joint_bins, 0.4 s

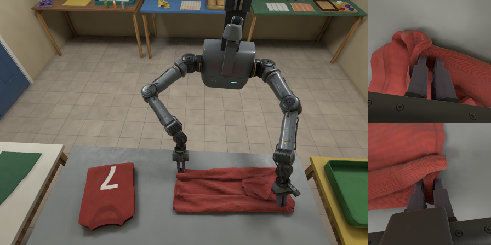R joints 73 45 -87 91 -48 -29 117, 644 -221 801, 57 11 -81, 12 -99 -5, 17. L joints 92 21 -126 43 -44 4 -40, 769 342 807, 48 14 -87, 29 -96 1, 13. Torso joints 312. Base. Camera 1213 -123 1937, -64 -9 -76, -13 99 0

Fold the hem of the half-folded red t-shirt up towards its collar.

128 127 128 128 127 127 129 12 128 128 128 128 128 128 128 34 128 128 128 128
